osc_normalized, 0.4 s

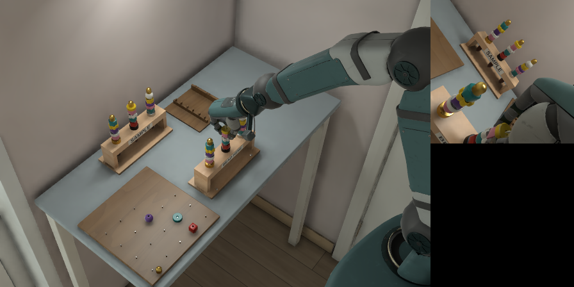R 570 63 137, 5 -15 -99, 95 32 0, 4, tips 16 33 125, 16 60 125, 7 44 67. Base. Camera -91 673 1090, 51 -44 -74, -64 -76 2

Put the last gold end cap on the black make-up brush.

[0.000, -0.006, 0.001, 0.191, 0.038, -0.285, 1.00, 0.000, 0.000, 0.000, 0.000, 0.000, 0.000, 0.000, 0.000, 0.000, 0.000, 0.000, 0.000]
